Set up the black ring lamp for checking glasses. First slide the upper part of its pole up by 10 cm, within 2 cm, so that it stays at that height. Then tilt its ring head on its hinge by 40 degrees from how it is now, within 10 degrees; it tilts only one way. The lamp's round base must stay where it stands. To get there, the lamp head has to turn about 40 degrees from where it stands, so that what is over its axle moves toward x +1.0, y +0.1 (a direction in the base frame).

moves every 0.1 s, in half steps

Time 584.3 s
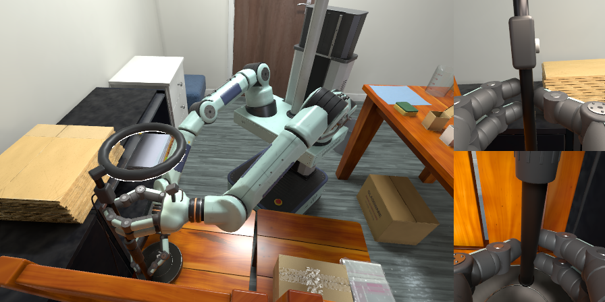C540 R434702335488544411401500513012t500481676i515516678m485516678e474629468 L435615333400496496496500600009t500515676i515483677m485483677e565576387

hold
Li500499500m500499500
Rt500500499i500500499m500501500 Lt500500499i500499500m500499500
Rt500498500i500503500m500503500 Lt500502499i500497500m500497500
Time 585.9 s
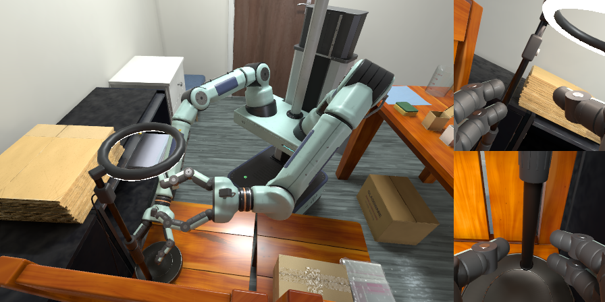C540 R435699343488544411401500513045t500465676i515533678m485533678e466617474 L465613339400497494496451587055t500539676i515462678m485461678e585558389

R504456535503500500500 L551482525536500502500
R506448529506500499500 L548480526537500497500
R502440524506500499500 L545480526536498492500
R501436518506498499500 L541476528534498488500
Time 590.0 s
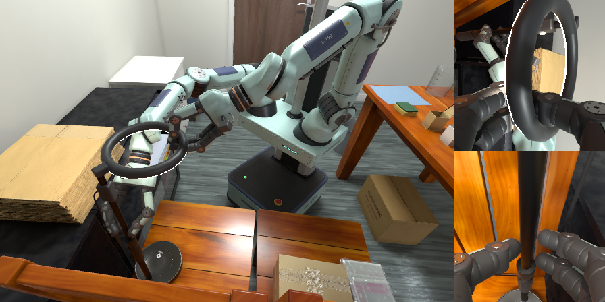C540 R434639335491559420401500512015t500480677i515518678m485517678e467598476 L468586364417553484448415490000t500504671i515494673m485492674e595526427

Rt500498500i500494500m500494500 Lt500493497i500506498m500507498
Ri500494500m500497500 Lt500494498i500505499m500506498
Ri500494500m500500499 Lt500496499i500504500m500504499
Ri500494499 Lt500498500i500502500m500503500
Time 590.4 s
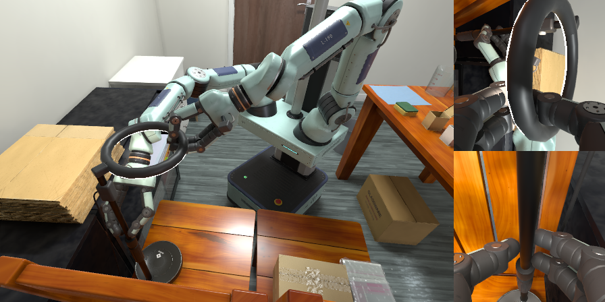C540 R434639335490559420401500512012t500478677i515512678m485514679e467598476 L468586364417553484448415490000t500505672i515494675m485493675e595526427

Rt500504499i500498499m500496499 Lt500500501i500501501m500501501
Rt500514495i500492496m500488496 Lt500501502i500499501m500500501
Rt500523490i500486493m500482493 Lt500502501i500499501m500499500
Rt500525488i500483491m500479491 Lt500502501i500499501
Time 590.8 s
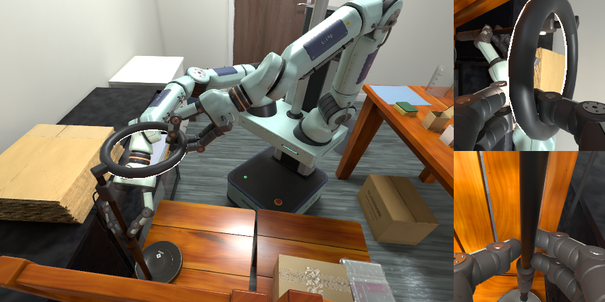C540 R434639335490559420401500512006t500481676i515507677m485512678e467598475 L468586365417553484448415490000t500507674i515493676m485492677e595526427

Ri500484492 Lt500502501i500499501
Ri500484492m500478490 Li500498501m500499501
Lt500501501
Lt500504501i500496500m500497501
Li500497501m500498501
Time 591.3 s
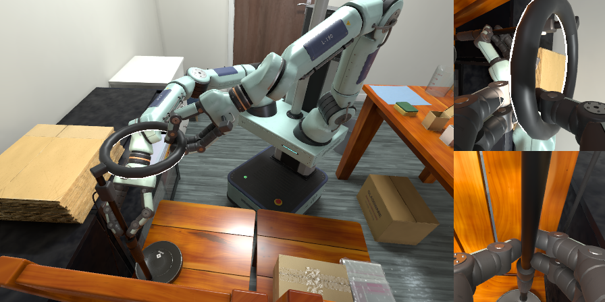C540 R434639335490559420401500512005t500482676i515507677m485512678e468598475 L469586365417553484448415490000t500510676i515491677m485490677e596526427

Lt500504501i500496501m500497501
R499500502 L500494500
R499504502 L500486500501500498500
L500476500504500498500m500499500
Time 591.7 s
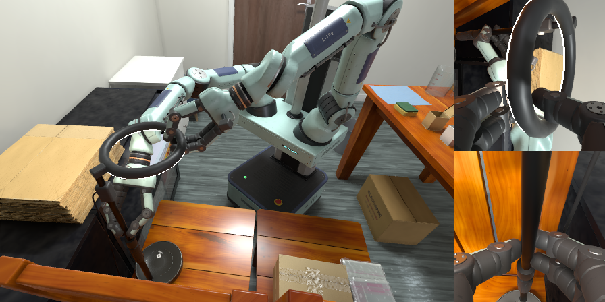C540 R434640334490559420401500512005t500482676i515507676m485512678e468598475 L469584364417554484447416489005t500514677i515487678m485485679e595526427

L499470502505500496500
R498502503 L498460499505500496500
R498504503 L498454496504500495500m500504498
L495452494506500495500i500502499m500505498
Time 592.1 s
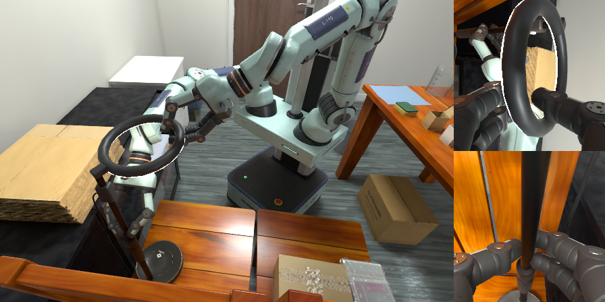C540 R434640334490559420401500512004t500482676i515507676m485512678e468598475 L468576364419557486445418486007t500514677i515485679m485484679e593525429

L492450491508500493500i500503499m500506497
L489450487508500493500m500506497
R498506503 L488450486506500495500i500504499m500506498
L486450485506500495500m500506498
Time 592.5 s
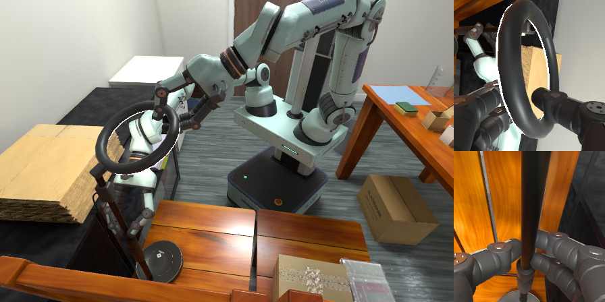C540 R434640335490559420401500512004t500482676i515507676m485512678e467598475 L466566362421561490441421482006t500514677i515486679m485486678e587527429

L486452482506500495500i500504498
L484456481506500495500m500505498
L483458480506500495500
R498508503t500523489i500485493m500478490 L484464481505500496500m500504499
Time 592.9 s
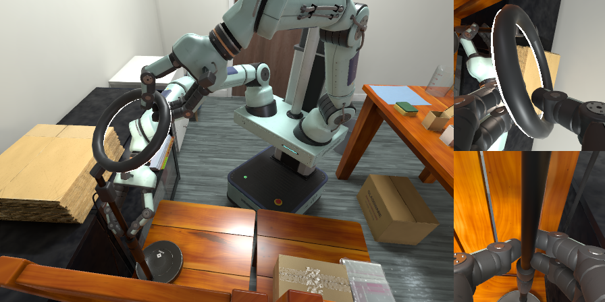C540 R434640334490559420401500512004t500482676i515507676m485512678e467598475 L463557358424565492438425478004t500514677i515486678m485488677e577532426

L486470482505500496500
L489476484m500503500
L489482487501500498500i500504499m500502500
hold
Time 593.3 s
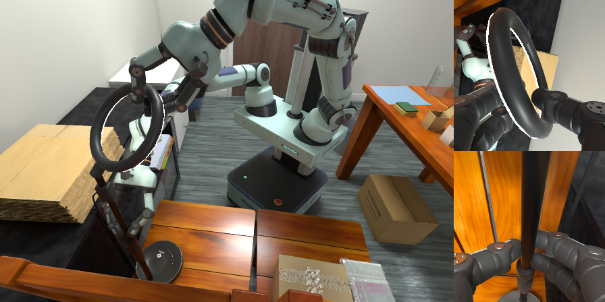C540 R434640334490559420401500512004t500482676i515507677m485512678e467598475 L460553355425566494437426476004t500514677i515486678m485489678e569538421

Lm500501499
L500498500500500500500
Lm500500499
L500498500i500505499m500499500
R499506502t500514494i500491496m500486494 Lt500503500i500502499m500496500
R500504500t500502499i500498499m500497499 L500500500t500507500i500498499m500492501
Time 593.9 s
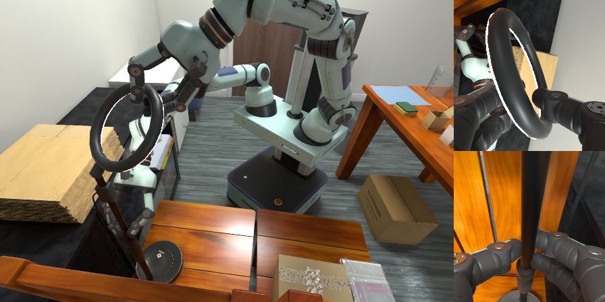C540 R434640334490559420401500512005t500482676i515507677m485512678e467598475 L460553355425566494437426476006t500515677i515486678m485488677e569539420

R500502500t500499500i500501500m500501500 L502502501t500509500i500494498m500488500
L502502501t500511500i500489499m500488501
Rt500500499i500501500m500501500 Lt500511500i500485499m500489500
Ri500501500m500501500 Lt500511500i500486501m500489500
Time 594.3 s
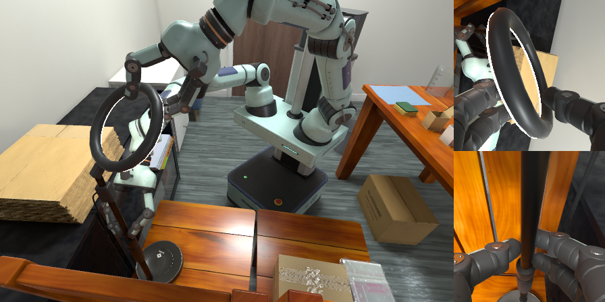C540 R434640334490559420401500512009t500479676i515509677m485514678e468598475 L460553355425566494437426476033t500529677i515473677m485473678e569539420

Rt500497500i500504500m500504500 Lt500511500i500488501m500489500
R500500500t500491501i500513500m500511500 L500500500t500511500i500489501m500489500
R501498506t500487501i500518500m500513500 L504496501t500511500i500489501m500489500
R502498521t500487501i500518501m500513500 L516488502t500511500i500488500m500488500
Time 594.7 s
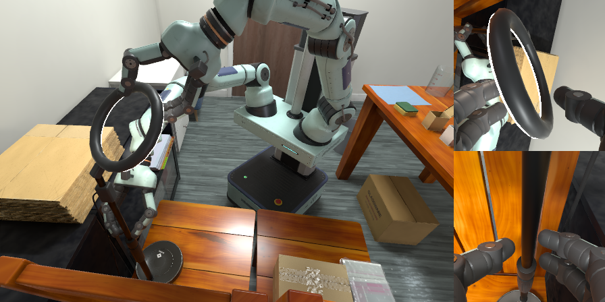C540 R434640335491559420401500512032t500469677i515522677m485525678e467598476 L461553355426566494436427476060t500542677i515459678m485460678e569539420

R506498539t500489500i500515501m500511500e469454549 L528478506t500512500i500488500m500488500
R509498556t500490500i500513500m500511500 L540470510t500512500i500488500m500488500
R513498567t500489500i500512500m500511500 L548468513t500510500i500491500m500490500
R517500575t500489500i500512500m500512500 L559468518i500494500m500494500
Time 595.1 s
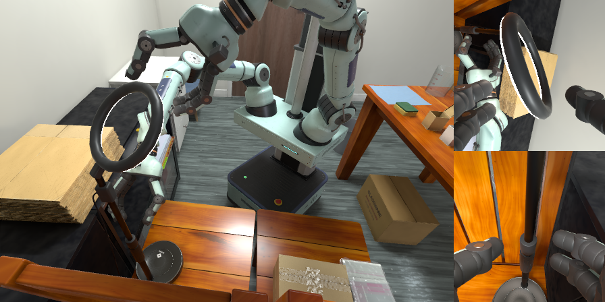C540 R436640347490558419401500512059t500456677i515538678m485538678e460586488 L470547357425566494437426476087t500556677i515446678m485446678e576534423

R522500581t500488500i500512500m500512500 L565470526
R528500587t500489500i500512500m500512500 L572474533
R532500591t500489500i500512500m500512500 L575480540
R534500582i500508500 L568488540
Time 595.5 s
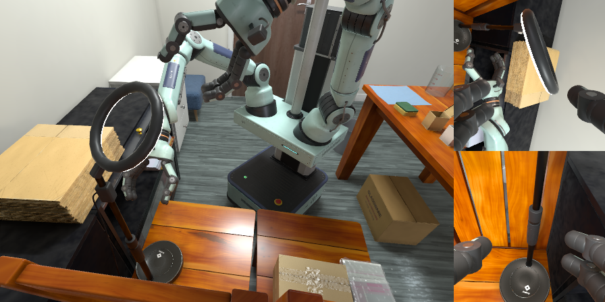C540 R442640366490558419401500512088t500442677i515553678m485553678e460569502 L485542364425566494437426476090t500557677i515445678m485445678e592525430

R533500569t500497500 L557494537
R530502554t500501500 L543500532
R524502542t500502500 L534502525
R513502522t500502500 L519502514
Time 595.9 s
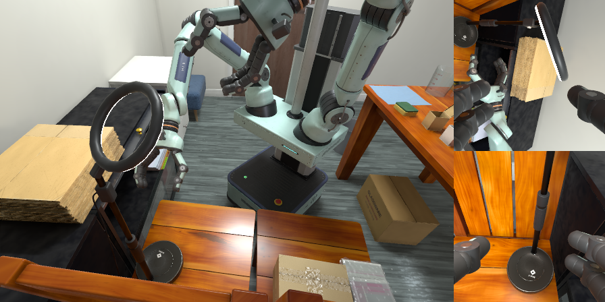C540 R447640376490558419401500512090t500442677i515555678m485555678e468554507 L494542371425566494437426476090t500557677i515445678m485445678e606522434

R504502508
hold
hold
hold
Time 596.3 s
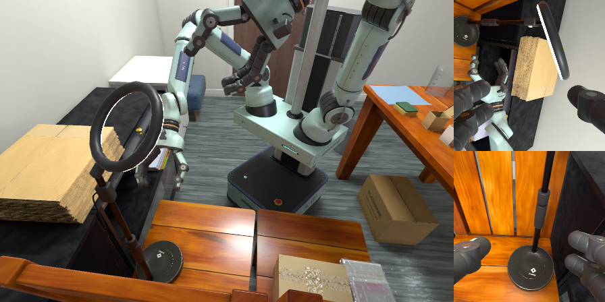C540 R447640377490559420401500512090t500443677i515555678m485555678e469553507 L494542371425566494437426476090t500557677i515445678m485445678e607521434

hold
hold
hold
hold
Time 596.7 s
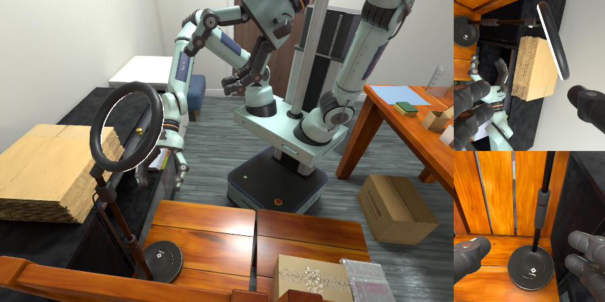C540 R447640377490559420401500512090t500443677i515555678m485555678e469553507 L494542371425566494436426476090t500557677i515445678m485445678e607521434

hold
hold
hold
hold
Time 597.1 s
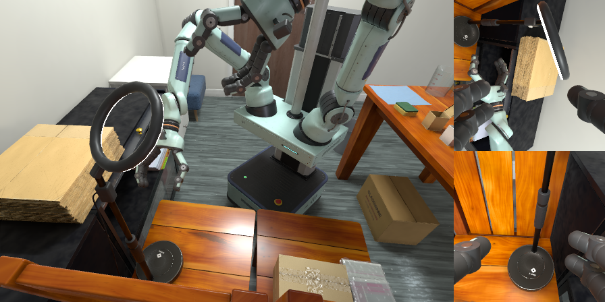C540 R447640377490559420401500512090t500443677i515555678m485555678e469553507 L494542371425566494436426476090t500557677i515445678m485445678e607521434

done
